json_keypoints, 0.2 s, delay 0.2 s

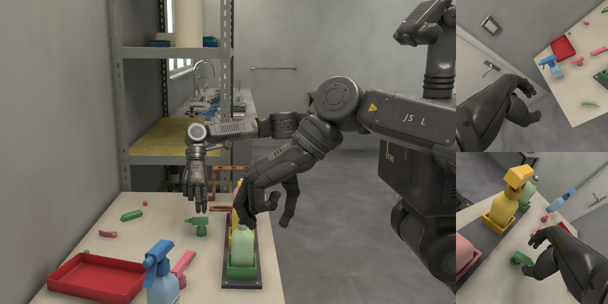R 591 -167 100, 0 0 -100, -9 100 0, 46, tips 14 16 124, 24 77 126, 6 77 125, -10 40 66, -21 39 59. L 430 336 291, 0 0 -100, -100 0 0, 37, tips 14 -21 124, 23 -72 125, 7 -73 126, -10 -40 66, -21 -39 60. Base. Camera 484 918 564, 2 -96 -26, -100 -2 0
{"right": {"points": [590.7, -167.1, 219.6, 593.4, -199.8, 99.5, 587.7, -133.8, 99.6], "thumb": [14.5, 16.1, 124.3], "index": [23.7, 77.3, 125.6], "middle": [6.3, 77.3, 125.3], "ring": [-9.6, 40.0, 65.8], "little": [-21.1, 39.1, 59.3]}, "left": {"points": [429.8, 336.7, 410.9, 401.8, 336.5, 290.8, 458.4, 336.3, 291.0], "thumb": [14.3, -20.7, 124.2], "index": [23.3, -71.7, 125.0], "middle": [6.7, -72.9, 125.6], "ring": [-9.9, -40.5, 65.7], "little": [-21.5, -38.9, 59.8]}, "base": [0.0, 0.0, 0.000]}

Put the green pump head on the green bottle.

{"right": {"points": [590.1, -166.4, 190.1, 591.6, -185.3, 70.1, 588.3, -146.9, 70.2], "thumb": [14.9, 30.5, 124.3], "index": [23.7, 61.5, 125.6], "middle": [6.3, 62.5, 125.3], "ring": [-9.6, 39.9, 65.8], "little": [-20.8, 39.0, 59.3]}, "left": {"thumb": [14.0, -20.4, 124.2], "index": [23.3, -71.8, 124.9], "middle": [6.7, -72.1, 125.6], "ring": [-10.0, -40.2, 65.6], "little": [-21.2, -39.0, 59.8]}, "base": [0.0, -0.3, 0.000]}
